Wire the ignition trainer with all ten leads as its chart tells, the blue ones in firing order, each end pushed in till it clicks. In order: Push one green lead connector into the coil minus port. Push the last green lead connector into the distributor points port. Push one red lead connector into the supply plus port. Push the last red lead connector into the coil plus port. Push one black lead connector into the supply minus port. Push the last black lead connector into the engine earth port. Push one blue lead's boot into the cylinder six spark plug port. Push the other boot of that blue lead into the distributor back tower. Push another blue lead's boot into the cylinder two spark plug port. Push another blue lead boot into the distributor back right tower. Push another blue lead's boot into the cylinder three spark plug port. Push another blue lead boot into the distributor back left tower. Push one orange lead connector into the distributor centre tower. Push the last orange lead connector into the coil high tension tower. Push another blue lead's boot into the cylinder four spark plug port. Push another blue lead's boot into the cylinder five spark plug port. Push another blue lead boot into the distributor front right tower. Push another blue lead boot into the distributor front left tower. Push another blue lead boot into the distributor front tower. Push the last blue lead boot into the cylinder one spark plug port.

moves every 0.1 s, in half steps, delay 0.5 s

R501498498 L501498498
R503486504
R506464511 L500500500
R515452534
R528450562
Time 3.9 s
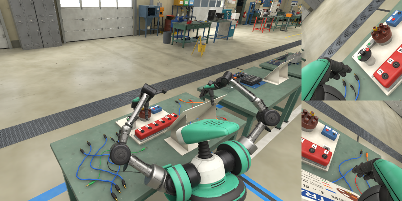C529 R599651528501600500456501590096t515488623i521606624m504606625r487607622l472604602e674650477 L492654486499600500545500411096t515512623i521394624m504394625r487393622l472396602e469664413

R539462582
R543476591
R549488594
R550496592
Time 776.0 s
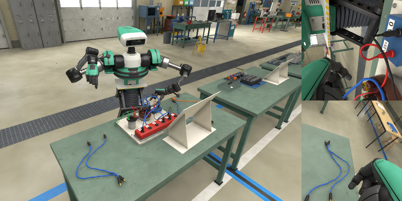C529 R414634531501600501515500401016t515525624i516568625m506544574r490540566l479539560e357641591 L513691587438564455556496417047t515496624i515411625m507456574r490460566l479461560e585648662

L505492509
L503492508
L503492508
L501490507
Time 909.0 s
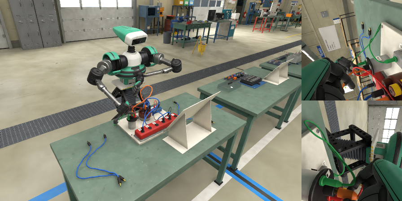C529 R470693545559564549437498578002t515535624i516558625m507545563r490543556l478542551e407629558 L484684594548545425583503555015t515474625i515433625m507456574r490459566l478461560e561637655

R501506498500492500500r500500499l500500499
R502508496500486500500t507535482m500500499
R502508496499484502500
R501510498499484502500
R501512498499484502500
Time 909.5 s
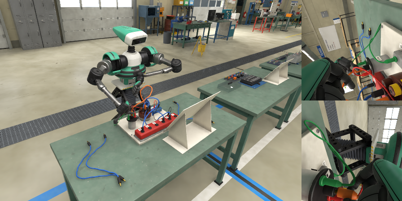C529 R471693545558564550436498577000t514536624i516558625m507545563r490543557l478542552e407629558 L484684594548545425583503555015t515474625i515433625m507456574r490459566l478461560e561637655

R499512497
R499514497500502500500
R498516499500512500500
R498516499499516502500
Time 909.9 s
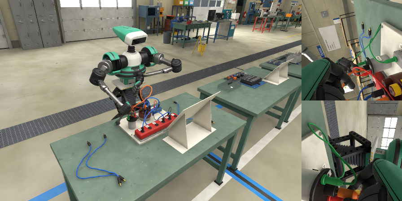C529 R471693545553564556429498570000t514537624i516558625m507545563r490543556l478542551e413630558 L484684594548545425583503555015t515474625i515433625m507456574r490459566l478461560e561637655

R498518499499518502500e482496500
R500520500500518500500t507535482
R500520500499514502500
R499522497
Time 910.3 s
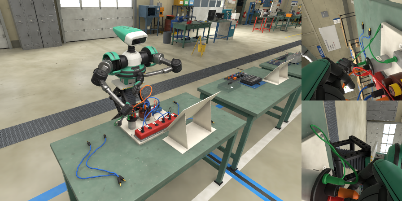C529 R471694545553564556428498570000t513537624i516558625m507545563r490543556l478542551e413631558 L484684594548545425583503555015t515474625i515433625m507456574r490459566l478461560e561637655

R499522497
R501524498
hold
hold
